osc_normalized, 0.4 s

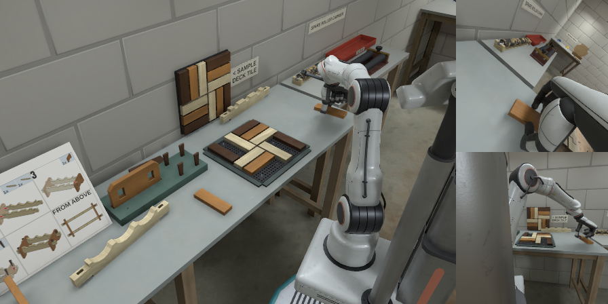R 335 -615 908, 1 0 -100, -11 -99 0, 21, tips 24 35 155, 25 92 157, 9 63 94, -14 60 84, -31 57 76. Base. Camera 37 882 1787, 38 -70 -61, -88 -48 -1

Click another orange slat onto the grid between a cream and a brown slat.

[0.202, 0.572, 0.029, -0.006, -0.010, -0.077, 0.91, 0.001, 0.012, -0.005, 0.002, -0.019, -0.007, 0.000, 0.001, -0.018, -0.006, 0.005, -0.014, -0.001, 0.004, -0.006, 0.000, 0.000, 0.000]
